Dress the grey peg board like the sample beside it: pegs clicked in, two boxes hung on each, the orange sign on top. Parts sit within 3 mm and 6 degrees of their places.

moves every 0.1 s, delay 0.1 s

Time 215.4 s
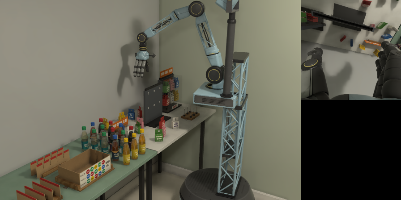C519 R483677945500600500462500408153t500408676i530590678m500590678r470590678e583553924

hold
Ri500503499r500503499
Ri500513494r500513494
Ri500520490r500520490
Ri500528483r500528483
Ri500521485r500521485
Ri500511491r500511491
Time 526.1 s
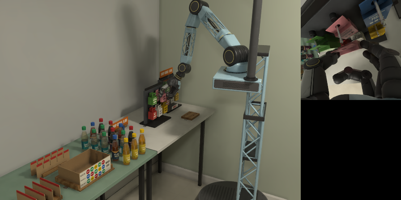C519 R527723928446584509575542550060t500462676i530532678m500545678r470474619e589553936

R499500500
R497501501
R494502502501500499500
R491502504e490500493
R489501505e492501495
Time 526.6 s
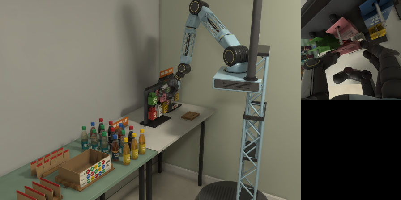C519 R526723929447584510575542551060t500462676i530532678m500545678r470474619e588553936

R489500506
R491500507
R492500506
R493500504
R496500502
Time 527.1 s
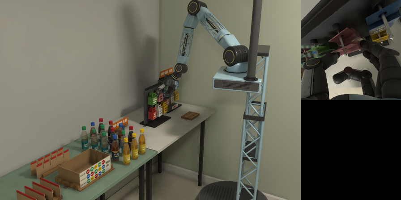C519 R520724932447584510576541551060t500462676i530532678m500545678r470474619e585554935

R499501500
R501501500
R502501499
R502501499
hold
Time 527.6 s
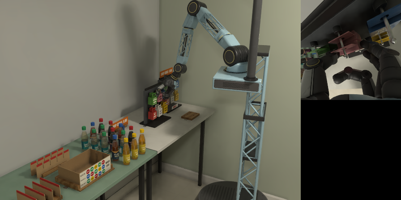C519 R519724932447584510576541551060t500462676i530532678m500545678r470474619e585555935

hold
hold
Rt500499500i500509500
Rt500499499
Ri500509500
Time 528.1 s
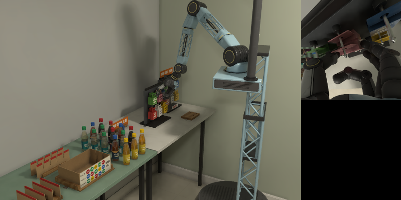C519 R520724932447584510576541551060t500461676i530535678m500545678r470474619e585555935

Ri500509500
Ri500504500
Ri500501500
Rt500500501
hold
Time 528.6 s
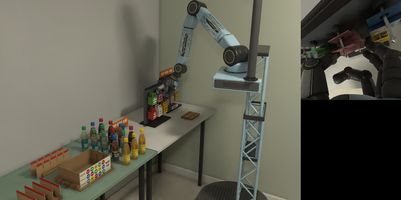C519 R520724932447584510576541551061t500461675i530544678m500545678r470474619e585555935

Ri500499500
hold
hold
hold
hold
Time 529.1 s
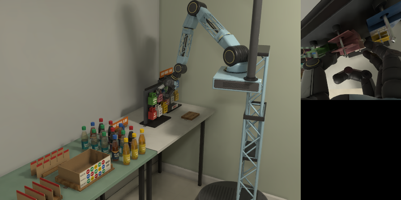C519 R520724932447584510576541551061t500461676i530543678m500545678r470474619e585555935

R501498499
R503496497
R508493493
R513490489500499500500
R514491481500498500500
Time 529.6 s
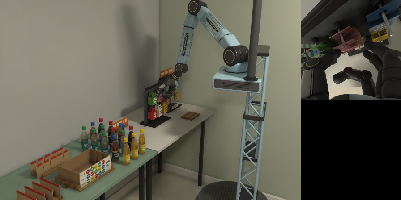C519 R523722930447584510575541551061t500461676i530543678m500545678r470474619e586552934

R511494473500497500500
R499501465500495500500
R486506460500493500500e473505484
R479509457500491500500e467509481
R475509456500490500500
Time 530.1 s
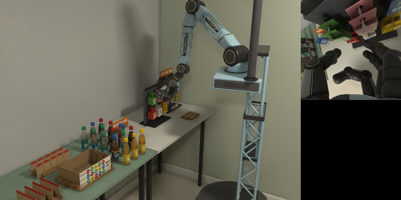C519 R520722911446584504569541559061t500461676i530543678m500545678r470474619e577552927

R475510456500491500500
R475511456500491500500
R472511459500491500500
R468512465500490500500
R463513473500490500500e475515484
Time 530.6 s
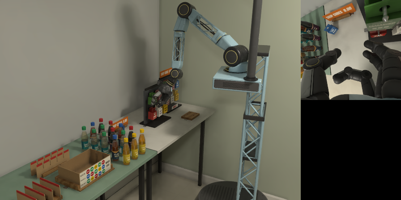C519 R505728889446584495558541570061t500461676i530543678m500545678r470474619e561559917

R458514480500491500500
R455515484500491500500
R454516485500491500500
R453515487500491501500
R452515486500491501500
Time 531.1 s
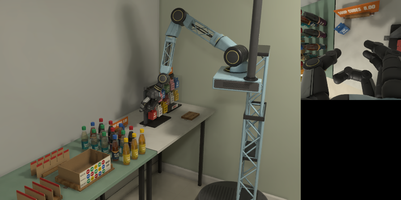C519 R481737880448584486546541579061t500461676i530543678m500545678r470474619e550570912

R453515486500491501500
R453515486500491500500
R455515487500491500500
R458514489500492501500
R468510491500494501500
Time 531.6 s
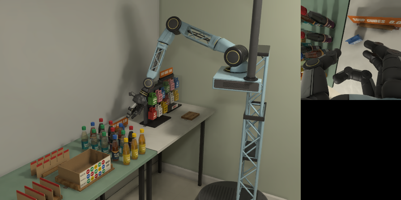C519 R457745872451584478532541586061t500461676i530543678m500545678r470474619e542586911

R480506494500496501500
R491502497
R497500499
R500500500
hold
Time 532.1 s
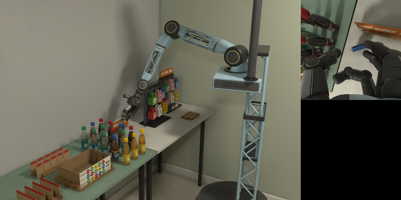C519 R451747871451584477529541587061t500461676i530543678m500545678r470474619e540590911

R501501500
R501505499
R500512498
R499522498500501500500
R499529498
R500533499
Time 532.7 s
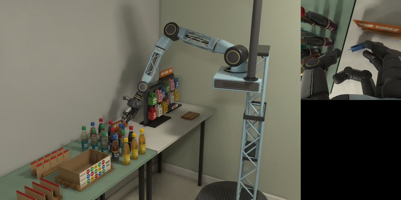C519 R451754870451584477529541586061t500461676i530543678m500545678r470474619e538598911

R500532500e492528497
R500528501
R501522500
R501513500
R500507500
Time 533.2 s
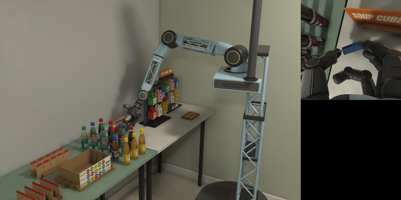C519 R451768870451584477529541586061t500461676i530543678m500545678r470474619e535609911

hold
hold
hold
Rt500503500i500492500
hold
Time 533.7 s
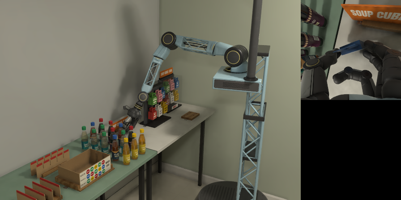C519 R451769870451584477529541586061t500461676i530541678m500545678r470474619e535610910

Rt500502500i500492500
Ri500492500
Rt500501499i500492500
Rt500502499i500491500
Rt500503499i500490499
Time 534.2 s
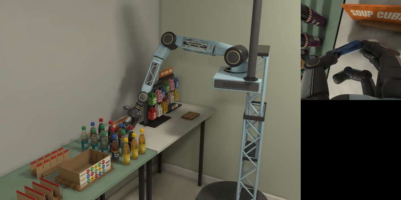C519 R451769870451584477529541586060t500462676i530534679m500545678r470474619e535610910

Rt500505499i500489498
Rt500507499i500489497
Rt500508498
hold
hold
R501495500
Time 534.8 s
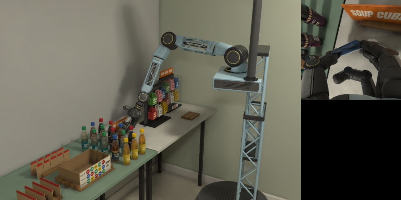C519 R451769870451584477529541586059t500463676i530532679m500545678r470474619e535610910

R501489501
R505479502501502500500
R511472504502503499500
R523472508504506499500
R534476514506509499500
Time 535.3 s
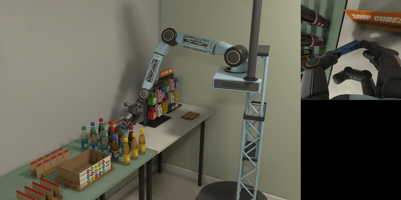C519 R453762871451584479531540586059t500463675i530533679m500545678r470474619e535601908

R541479516507511499500
R544480518507512499500
R547482519507512499500e499464461
R547483519507512499500e500469463
R546483518507512499500e503473471
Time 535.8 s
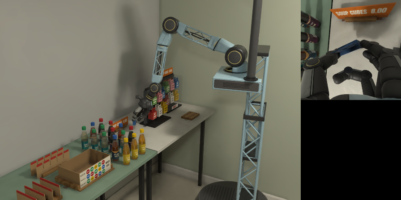C519 R477749880449586500550529582059t500463675i530533679m500545678r470474619e536575889

R546483519506511498500e506476481
R546482519505510499500e507478487
R546482520504510499500e509480493
R546483520502510499500e511482501
R544484522501509499500
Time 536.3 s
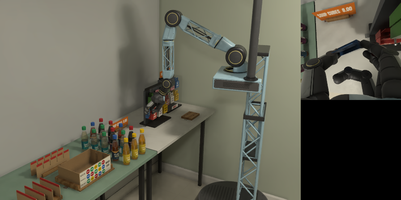C519 R501740890452586516565522573059t500463675i530533679m500545678r470474619e541564885

R540485527500508500500
R535486532499507500500
R530486539498506501500
R528487542496506501500e530486539
R526488542495505501500e532486537
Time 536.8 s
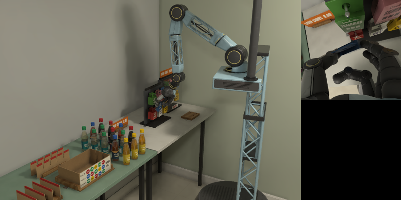C519 R520732907454586521574524563059t500463675i530533679m500545678r470474619e553556901

R524488541495504502500e535487538
R524487542495504503500e535488535
R526487544494504503500e532488527
R524489541494504503500e534490528
R520490537495503503500e539493533
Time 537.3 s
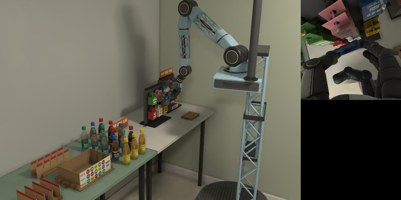C519 R534725930451586516577534554059t500463675i530533679m500545678r470474619e571550918

R516492533496502503500e540495534
R509494530496502503500e535498529
R502498524497502502500e525501521
R496500515e512503511
R495501507e503503504
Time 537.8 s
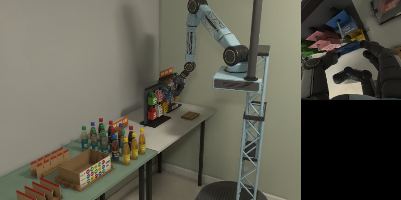C519 R539722945448585513578540548059t500463675i530533679m500545678r470474619e586549931

R496501502e499502501
Re499501500
hold
hold
R499500499
R497501500501500500500
